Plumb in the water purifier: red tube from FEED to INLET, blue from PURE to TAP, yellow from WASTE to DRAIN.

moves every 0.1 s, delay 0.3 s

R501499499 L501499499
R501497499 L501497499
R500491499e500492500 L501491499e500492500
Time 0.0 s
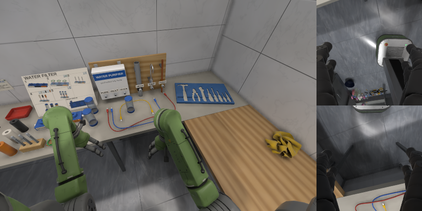C545 R506653318500600500400500501126t518426647i518574647m482574647r482426647e540618254 L411653321500600500600500499126t518574647i518426647m482426647r482574647e442618256

R500483499e500484500 L500482499e500484500
R501475499e500478500 L500474499e499478501
R501474499e500477500 L501473499e500477501
R501474499e500477500 L501474499e500477500
R500476499e500477500 L501476499e500477500
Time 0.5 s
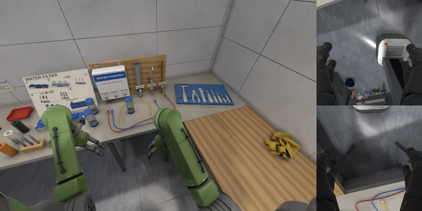C545 R506652318500600500400500501126t518426647i518574647m482574647r482426647e540619254 L411652321500600500600500499126t518574647i518426647m482426647r482574647e442618256

R500475499e500477500 L500476499e500477500
R500476499e500477500 L500476499e500477500
R501479499e500479500 L500479499e500478499
R501487498e500486500 L501487499e501485499
Re500493499
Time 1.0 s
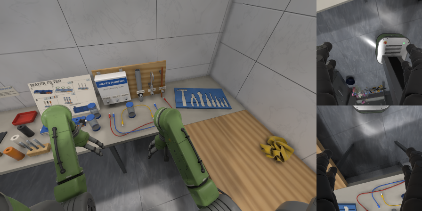C545 R506652318500600500400500501126t518426647i518574647m482574647r482426647e540617254 L411652321500600500600500499126t518574647i518426647m482426647r482574647e442617256

hold
hold
hold
B501500501
B507499503
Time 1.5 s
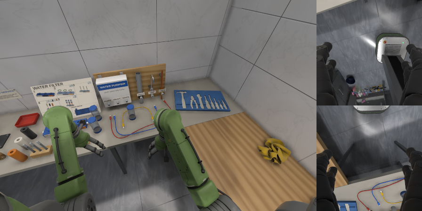C545 R506653318500600500400500501126t518426647i518574647m482574647r482426647e540618254 L411653322500600500600500499126t518574647i518426647m482426647r482574647e442618256

B515499507
B524498512
B532498516
B539497520
B546497523
B551496526
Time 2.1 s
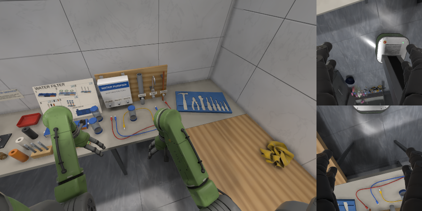C545 R506653319500600501400500501126t518426647i518574647m482574647r482426647e540618258 L411653322500600501600500499126t518574647i518426647m482426647r482574647e442618260

B555496527
B558496529
B560496530
L500499499 B561496531
B560496530
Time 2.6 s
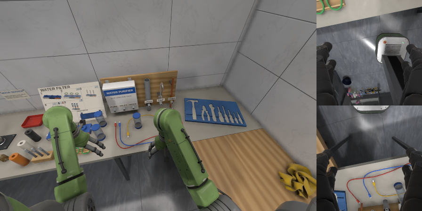C545 R506653318500600500400500501126t518426647i518574647m482574647r482426647e540618254 L411653322500600500600500499126t518574647i518426647m482426647r482574647e442618256

B558496529
B555497528
B551497526
B545497523
B538497519
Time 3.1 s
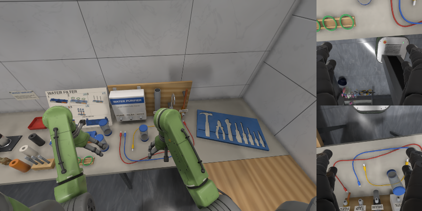C545 R506653318500600500400500501126t518426647i518574647m482574647r482426647e540618253 L411653321500600500600500499126t518574647i518426647m482426647r482574647e441618255

B531497515
B523498512
B515499508
hold
hold
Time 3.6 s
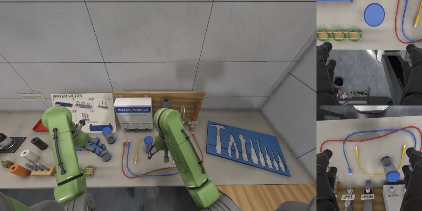C545 R506653317500600500400500501126t518426647i518574647m482574647r482426647e540618252 L411653321500600500600500499126t518574647i518426647m482426647r482574647e442617254

hold
hold
hold
hold
R491500511t500503500i500498500m500498500r500502500 L510500505t500497500i500503500m500503500r500497500
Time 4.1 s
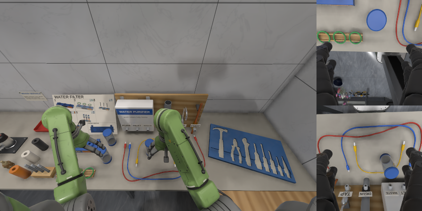C545 R506653317500600500400500501126t518426647i518574647m482574647r482426647e540618254 L411653321500600500600500499126t518574647i518426647m482426647r482574647e442618255

R480500520t500508500i500492500m500492500r500508500 L521500508t500492500i500509500m500509500r500491500
R470500529t500512500i500488500m500488500r500512500 L532500512t500488500i500512500m500512500r500488500
R465502535t500511500i500489500m500489500r500511500 L537501514t500489500i500511500m500511500r500489500
R466507537t500508500i500489500m500489500r500511500e475496537 L537503514t500492500i500511500m500511500r500489500e506503507
R472515535t500506500i500489500m500489500r500511500e487495520 L534508513t500494500i500511500m500511500r500489500e505507508
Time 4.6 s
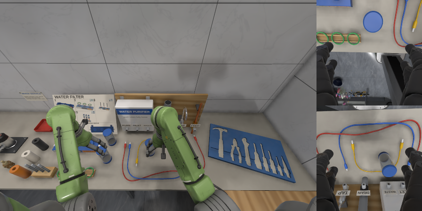C545 R502653322500600500400500501125t518430647i518571647m482571647r482429647e537618259 L415653323500600500600500499125t518571647i518430647m482430647r482570647e442618256

R480526530t500504500i500489500m500489500r500511500e492495512 L527514510t500495500i500511500m500511500r500489500e504511507
R487534526t500505500i500489500m500489500r500511500e495497509 L520517506t500495500i500511500m500511500r500489500e503513504
R494534520t500507500i500491500m500491500r500509500 L512519503t500493500i500511500m500511500r500489500
R499528514t500508500i500496500m500496500r500504500 L506519501t500492500i500511500m500511500r500489500
R501517507t500509500i500497500m500497500r500503500 L502512499500500500500t500491500i500512500m500512500r500488500
